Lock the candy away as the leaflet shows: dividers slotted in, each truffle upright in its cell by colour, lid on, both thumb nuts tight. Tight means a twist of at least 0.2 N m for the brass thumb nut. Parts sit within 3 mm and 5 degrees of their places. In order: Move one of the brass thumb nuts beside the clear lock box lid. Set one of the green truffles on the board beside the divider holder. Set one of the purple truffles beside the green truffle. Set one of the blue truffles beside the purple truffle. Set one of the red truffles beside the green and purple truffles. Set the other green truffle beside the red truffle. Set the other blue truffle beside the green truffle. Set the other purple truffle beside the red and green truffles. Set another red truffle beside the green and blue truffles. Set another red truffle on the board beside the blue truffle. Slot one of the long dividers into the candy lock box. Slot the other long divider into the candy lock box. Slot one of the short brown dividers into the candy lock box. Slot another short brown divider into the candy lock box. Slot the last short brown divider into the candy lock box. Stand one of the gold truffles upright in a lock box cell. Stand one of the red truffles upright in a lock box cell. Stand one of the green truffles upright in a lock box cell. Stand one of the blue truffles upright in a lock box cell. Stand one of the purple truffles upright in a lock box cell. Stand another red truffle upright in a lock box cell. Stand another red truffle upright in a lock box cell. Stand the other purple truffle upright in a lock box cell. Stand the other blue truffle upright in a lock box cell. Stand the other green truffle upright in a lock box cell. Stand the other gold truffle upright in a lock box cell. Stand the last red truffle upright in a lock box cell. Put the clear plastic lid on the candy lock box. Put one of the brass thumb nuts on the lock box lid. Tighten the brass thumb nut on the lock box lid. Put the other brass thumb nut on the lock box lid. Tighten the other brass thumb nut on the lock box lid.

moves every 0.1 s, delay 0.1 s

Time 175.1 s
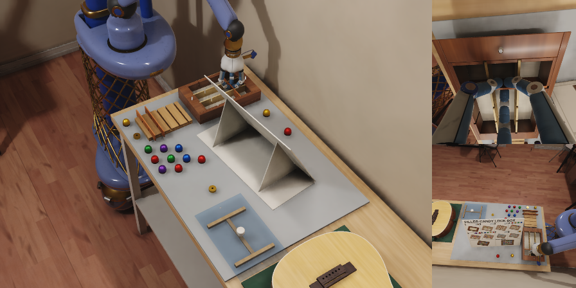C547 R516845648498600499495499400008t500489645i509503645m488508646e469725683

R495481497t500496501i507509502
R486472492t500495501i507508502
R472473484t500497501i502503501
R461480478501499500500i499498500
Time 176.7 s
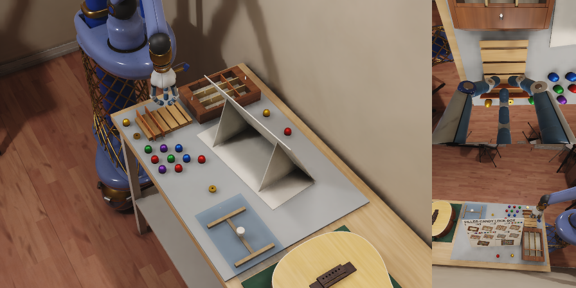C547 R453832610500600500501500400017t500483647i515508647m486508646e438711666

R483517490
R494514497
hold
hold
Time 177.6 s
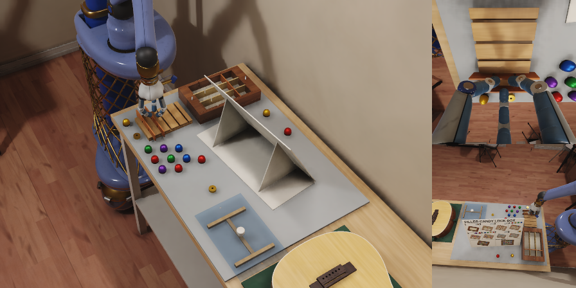C547 R445840605500600500502500400017t500483647i515508647m486508646e437715658

R502517500500499501500
R501518500
R501513500
R500507501
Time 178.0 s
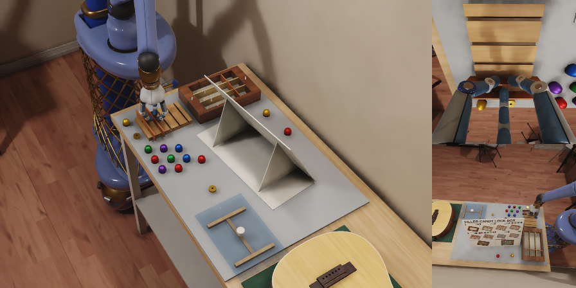C547 R445846605499600500502500400017t500483647i515508647m486508646e440718654

hold
hold
hold
Rt500505500i496497500m503498500
hold
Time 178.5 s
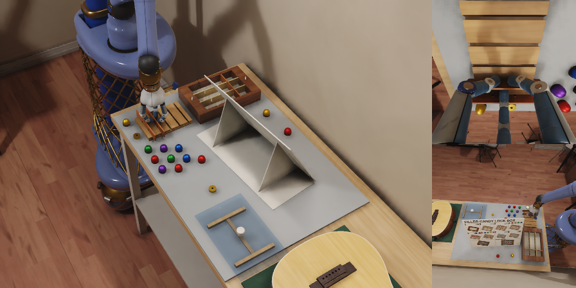C547 R445847605499600500502500400017t500483647i515508647m486508646e440719653

Rt500505500i496498500m503498500
Rt500505500i495498500m504498500
Rt500505500i495498500m504498500
Rt500501500i495497500m499500500
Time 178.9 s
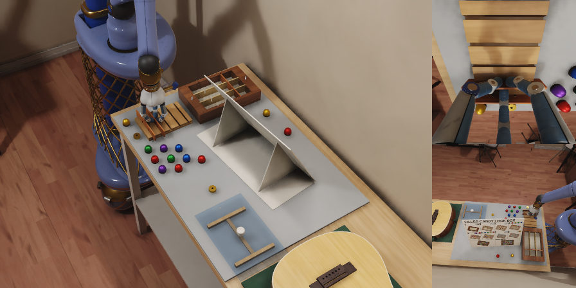C547 R445847605499600500502500400007t500489647i510506647m489506647e440719653

Ri495497499
Rt500506497i493496496m508495496
Rt500517491i482490486m521488487
Rt500525484i473485475m531483476
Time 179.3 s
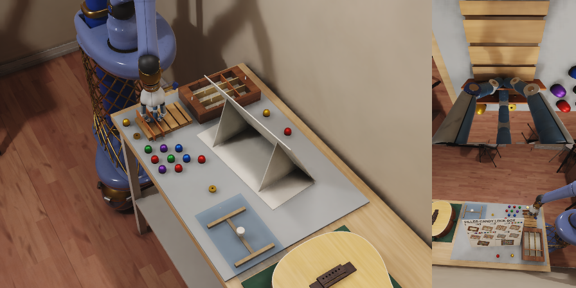C547 R445847605499600500502500400003t500491647i506503647m489506647e440719653

Rt500525482i471484473m532482473
Rt500524483
Ri472484475m531482474
hold
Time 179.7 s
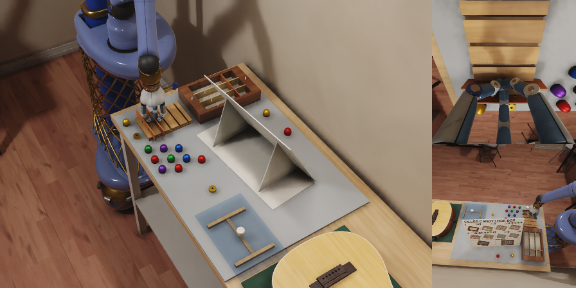C547 R445847605499600500502500400000t500494645i505502645m491505646e440719653

hold
R500489500
R500479500
R500478500
R500484500
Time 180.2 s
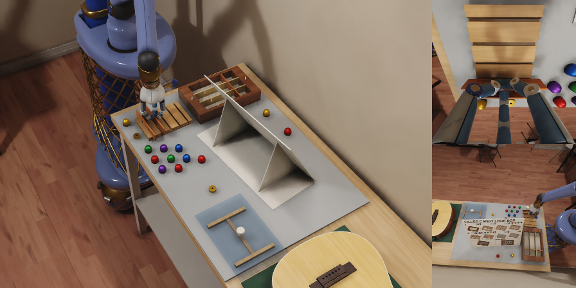C547 R445842605500600500502500400000t500494645i505502645m491505646e438715658

R500492500
R500497500
hold
hold
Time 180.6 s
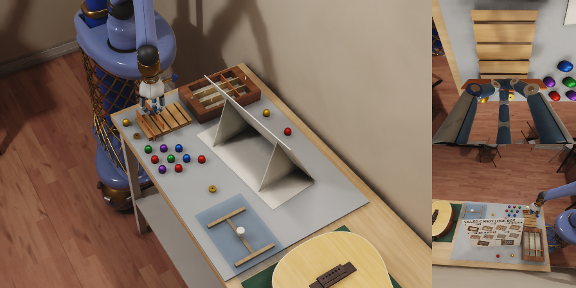C547 R445838605500600500502500400000t500494645i505502645m491505646e437714659

hold
R512497507
R524494514
R534491520
R540489524500501500500
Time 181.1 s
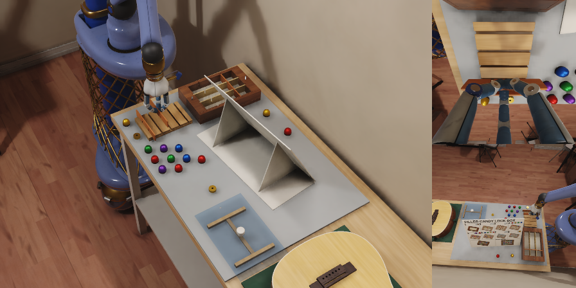C547 R451837608499600500502500400000t500494645i505502645m491505646e439713662

R543488526
R543488525
R543489525500501500500
R543489525
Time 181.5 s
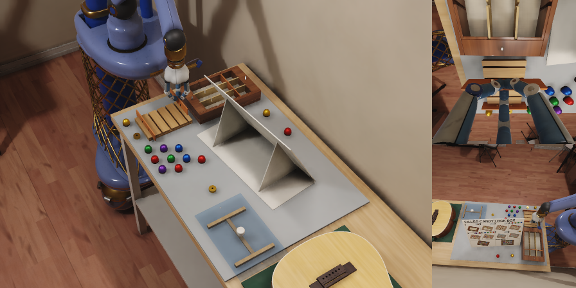C547 R471831621499600499501499400000t500494645i505502645m491505646e444711673

R543489526
R543489526500500500500e513502517
R543491525
R543495525500501500500
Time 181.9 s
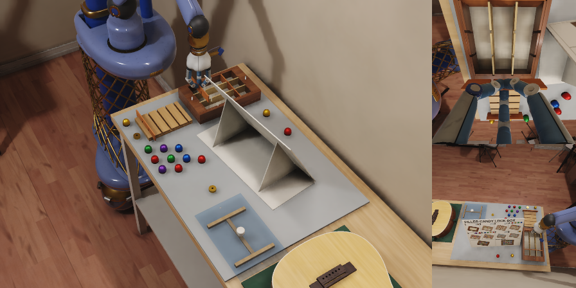C547 R488827631498600499500499400000t500494645i505502645m491505646e448711679

R536508521
R528520516
R516521509
R505517503
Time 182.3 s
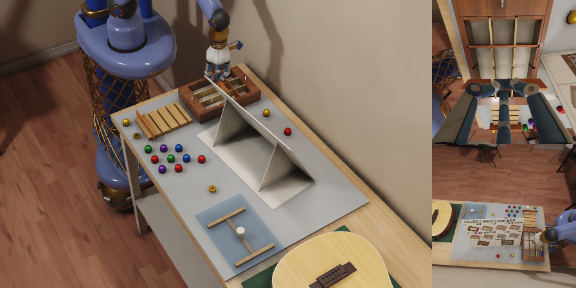C547 R504830641498600499500499400000t500494645i505502645m491505646e457716682

R500509500
hold
hold
hold
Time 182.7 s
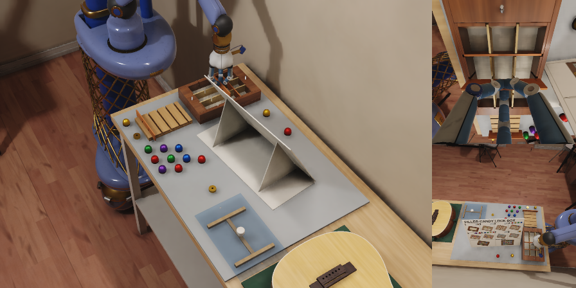C547 R505835641498600499500499400000t500494645i505502645m491505646e459718681

hold
R500501500
R500503501
R500505502
R500505501
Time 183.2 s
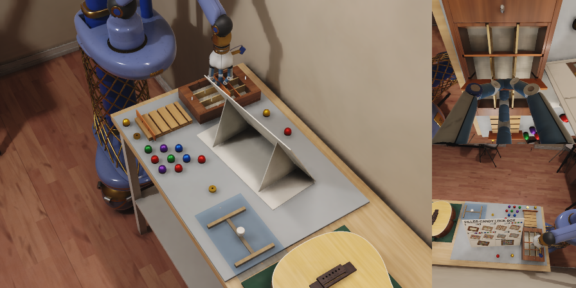C547 R505836642498600499500499400000t500494645i505502645m491505646e460718681

R500505500
R500505500
R500505500
R500505500
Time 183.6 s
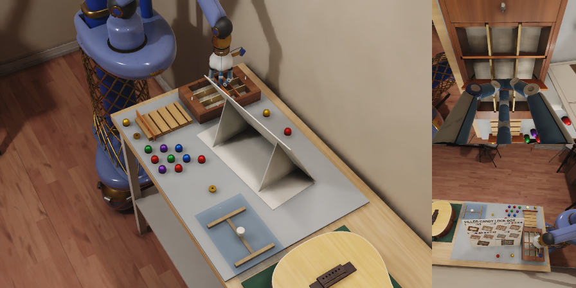C547 R506838642498600499500499400000t500494645i505502645m491506646e461719680

R500505500
R500505500
R500505500
R500504500
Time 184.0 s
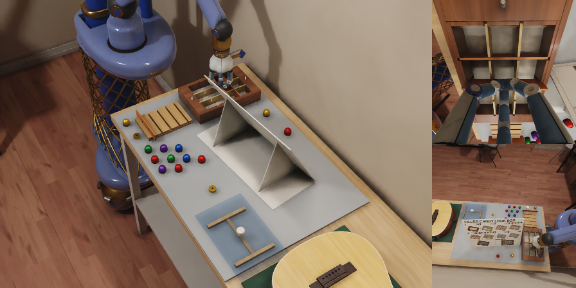C547 R505841642498600499500499400000t500494645i505502645m491506646e462720680

R500505500
R500505500
R500505500
R500505500
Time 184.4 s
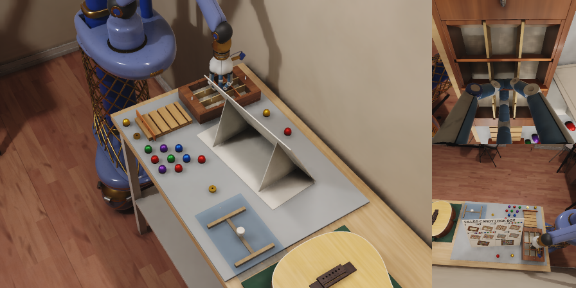C547 R505843642498600499500499400000t500494645i505502645m491506646e464721679

R500505500
R500505500
R500504500
hold
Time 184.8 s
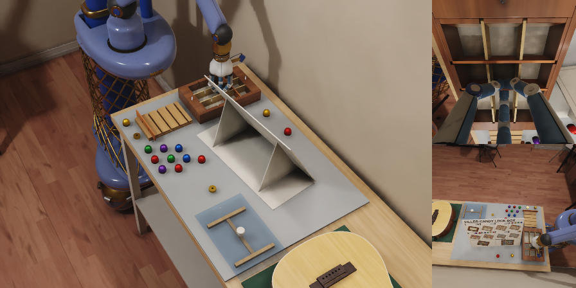C547 R505845642498600499500499400000t500494645i505502645m491506646e464722679

R500500500
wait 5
Rt500518488i478488482m524486482
Rt500506497i492495495m509495495
Rt500499500i501500500m499500500
Rt500499500i501501500m499501500
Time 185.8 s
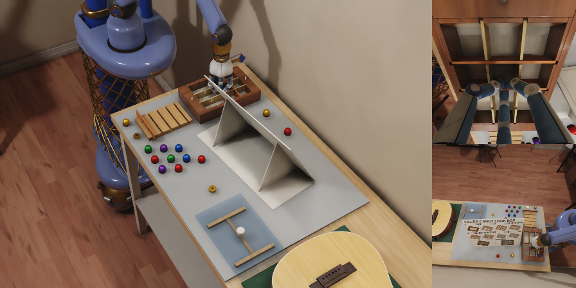C547 R505845642498600499500499400000t500493646i506503645m490506646e465722678

Rt500498500i501501500m499501500
Rt500498499i502501499m499501499
Rt500498499i503502499m498501499
Ri503502500
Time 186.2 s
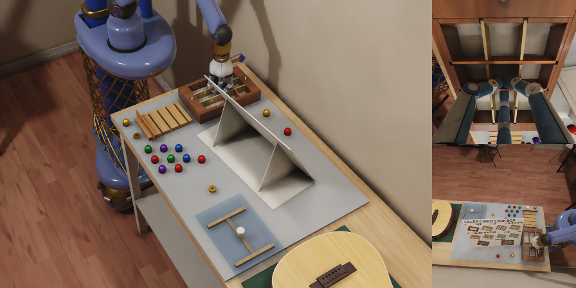C547 R505845642499600499500499400005t500490646i507503645m488508646e465722679

Rt500499500
Ri503502501m501500500
Ri503503501m502499500
Ri504503502
hold
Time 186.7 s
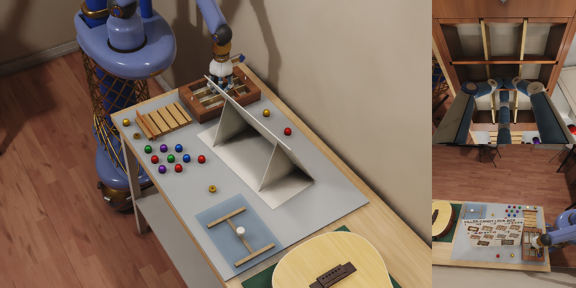C547 R505845642499600499500499400007t500489645i508504644m488508646e464722679

hold
R498487498t500496500i508506503m498501500
R493475495t500495501i510507504
R480473489i505504502m498501501
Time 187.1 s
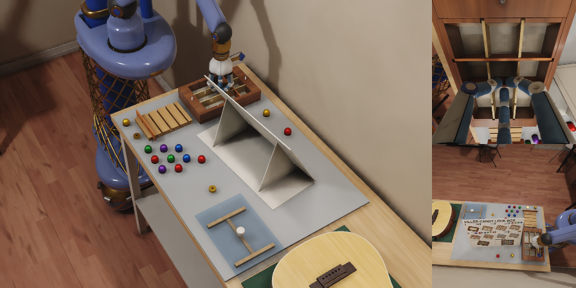C547 R504840641499600499500499400014t500486646i514508647m487508646e461719679

R467477481i501500500
R460486476i498499499
R457496474501499501500
R456500474
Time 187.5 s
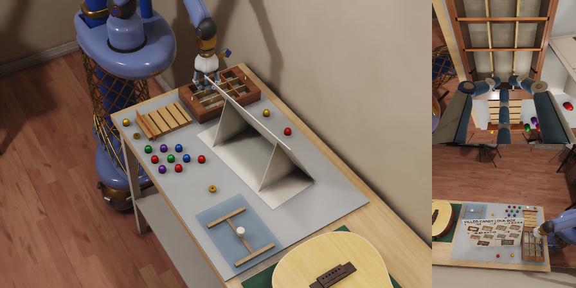C547 R488833631499600499500499400017t500484646i515509647m486509647e451713676

R456501474
R456501474500500500500
R456501474
R456501474500499500500
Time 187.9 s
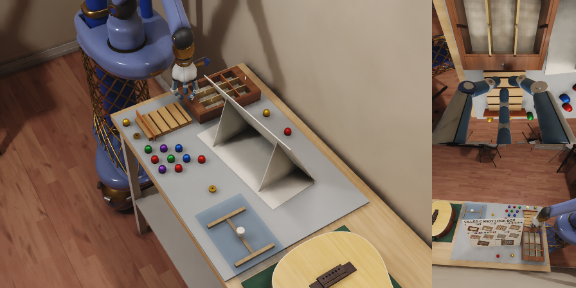C547 R468834619499600500501500400017t500484646i515509647m486509647e443712670

R456501474
R456501473
R457502474500500500500
R460505476
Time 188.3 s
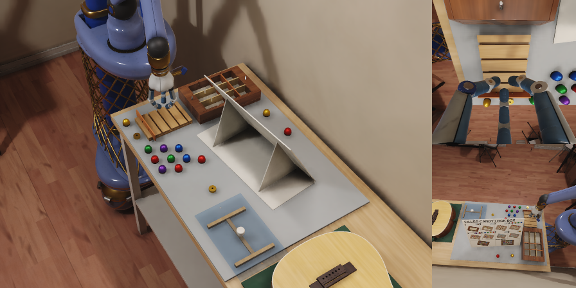C547 R449835607500600500502500400017t500484646i515509647m486509647e437713663

R465508479
R476511486
R488512493
R496507498
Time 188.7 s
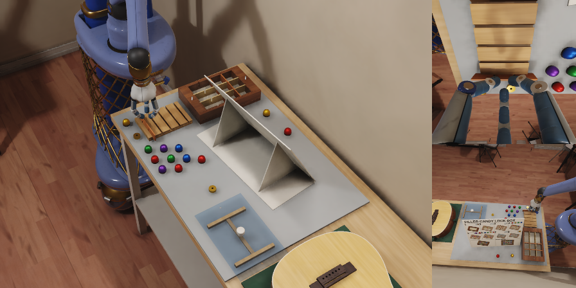C547 R438839601500600501502501400017t500484646i515509647m486509647e434715657

hold
R500500500
R500500500500499500500
hold
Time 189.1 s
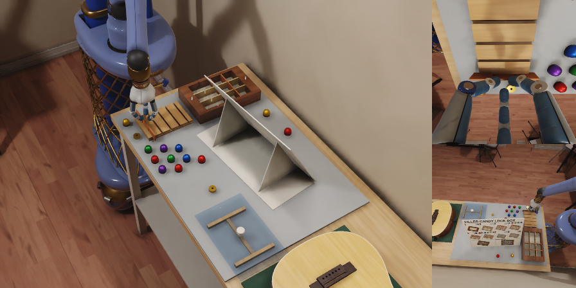C547 R438840601500600500502500400017t500484646i515509647m486509647e434716655

hold
R500509500
R500518500
R501518500
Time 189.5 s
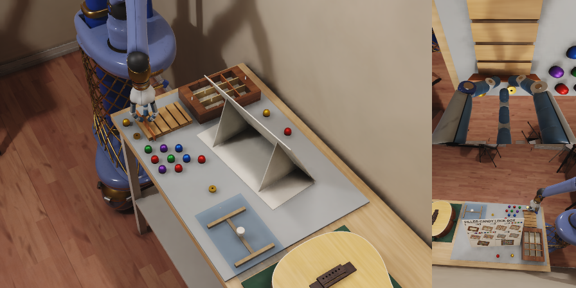C547 R438843601500600500502500400017t500484646i515509647m486509647e435717654

R500514501
R500507500
R500502500
hold
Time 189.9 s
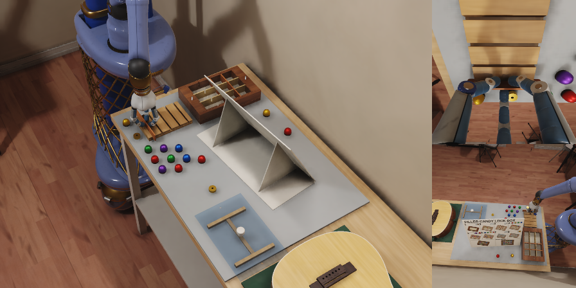C547 R438848601500600500502500400017t500484646i515509647m486509647e436719650

hold
Rt500502500i497498500m503498500
Rt500504500i496497500m505497500
Rt500504500i496497500
Rt500504501i495497500m505497500
Rt500504500i495497499
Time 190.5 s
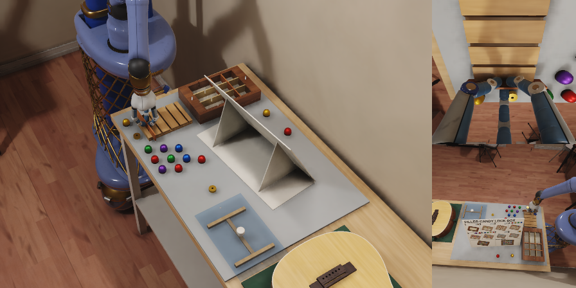C547 R438848601500600500502500400009t500487646i511506647m490506647e436719650

Rt500499500i495497500m501499499
Ri494497500
hold
Rt500511495i488494492m515492492
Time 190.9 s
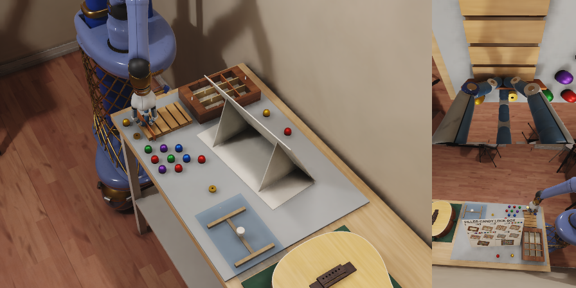C547 R438848601500600500502500400006t500487647i507503648m489506647e436719650

Rt500521489i478488481m526485482
Rt500527483i470485471m534481471
Rt500524484i471486473m533482472
Ri472486474
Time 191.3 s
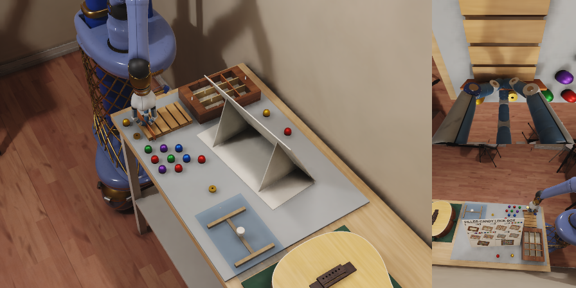C547 R438848601500600500502500400000t500492645i505501645m491505647e436719650

hold
Rt500522485
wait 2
R500489500
R500478500
R500478501
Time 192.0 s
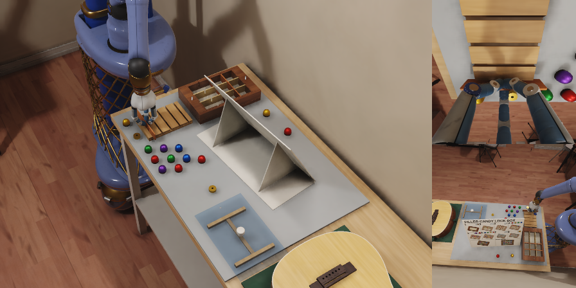C547 R438844601500600500502500400000t500493645i505501645m491505646e435717653

R500484500
R500492499
hold
R500499500
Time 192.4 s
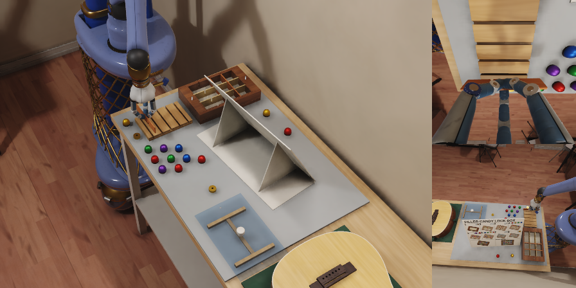C547 R438839601500600500502500400000t500493645i505501645m491505646e434715656

hold
hold
hold
R512498508
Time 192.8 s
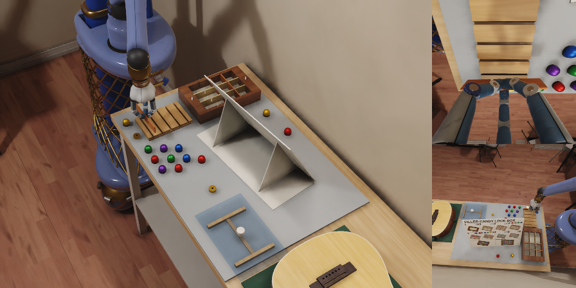C547 R438838601500600500502500400000t500493645i505501645m491505646e434715656

R526495516
R537492523
R543491526500501500500
R546490528
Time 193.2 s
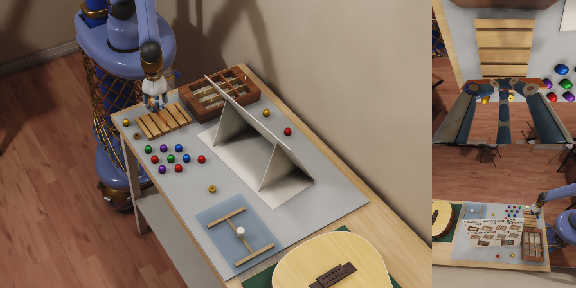C547 R453835610499600500502500400000t500493645i505501645m492505646e438712664

R546490528500501500500
R546490528
R546490528500501500500
R546490528e513499520
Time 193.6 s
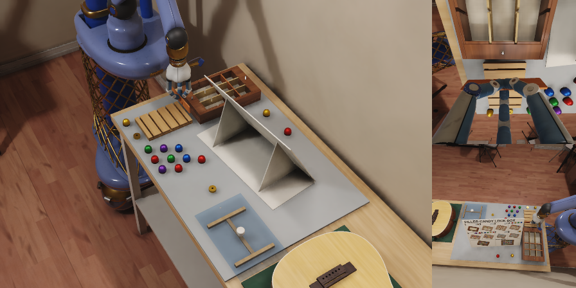C547 R471832621499600499501499400000t500493645i505501645m492505646e442711671

R545493527500501499500
R543500525500501499500
R537508523500501500500
R523514514
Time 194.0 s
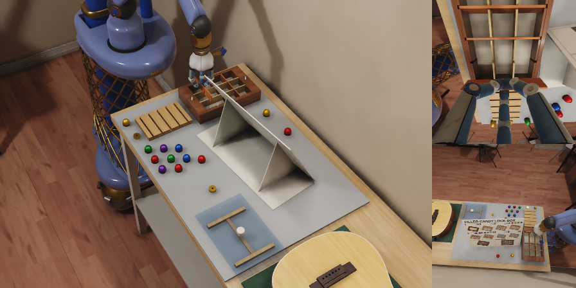C547 R490830633499600499499499400000t500493645i505501645m492505646e448712678

R510515505
R502509501
R500503500
hold
